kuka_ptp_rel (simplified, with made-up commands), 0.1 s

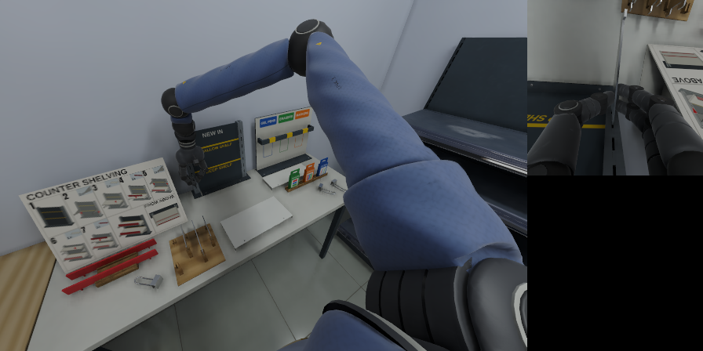R joints 115 22 -121 95 -62 19 68, 839 -71 142, 6 7 -100, -7 100 6, 0, tips 0 -10 175, 15 9 178, -15 8 177. Torso joints 628. Base. Camera 134 -46 656, 69 -38 -61, -48 -88 0

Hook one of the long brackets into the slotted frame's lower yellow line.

PTP_REL {A1 -0.09, A2 -0.09, A3 -0.03, A4 -0.30, A5 0.01, A6 0.06, A7 -0.18}
